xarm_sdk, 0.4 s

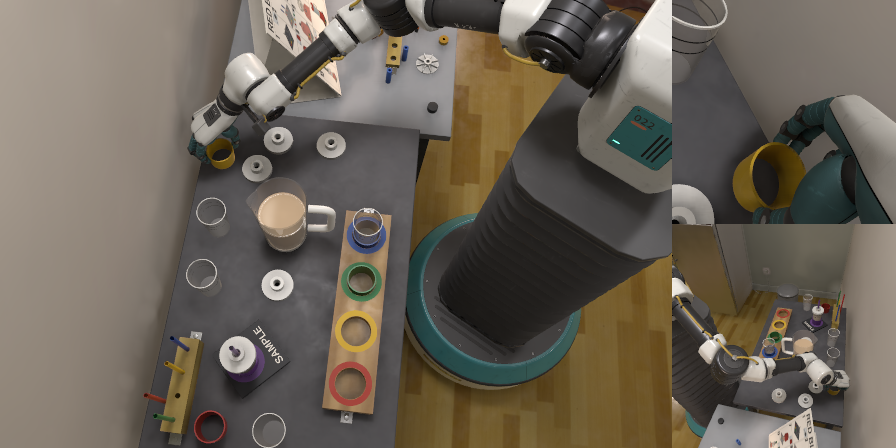R 326 -700 66, 0 0 -100, 89 -46 0, 53, tips 15 11 125, 24 79 125, 7 79 126, -10 40 60, -21 40 55. Base. Camera 682 -113 1275, -29 -21 -93, -59 80 0
arm.set_servo_cartesian([326.0, -699.9, 65.7, 179.8, 0.0, 62.9])
arm.set_gripper_position(468)
arm.move_thumb(15.2, 10.8, 124.6)
arm.move_index(24.3, 78.7, 125.2)
arm.move_middle(6.7, 78.6, 125.6)
arm.move_ring(-9.9, 40.2, 60.3)
arm.move_little(-21.2, 39.7, 54.8)
base.move(0.0, 0.0, 0.0)

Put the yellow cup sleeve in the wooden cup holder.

arm.set_servo_cartesian([362.4, -671.5, 135.2, 179.7, -0.1, 73.8])
arm.set_gripper_position(335)
arm.move_thumb(15.9, 22.2, 123.6)
arm.move_index(23.6, 72.3, 124.6)
arm.move_middle(6.5, 72.0, 124.4)
arm.move_ring(-9.9, 41.3, 56.4)
arm.move_little(-21.3, 40.8, 52.1)
base.move(-0.2, 0.1, 0.0)
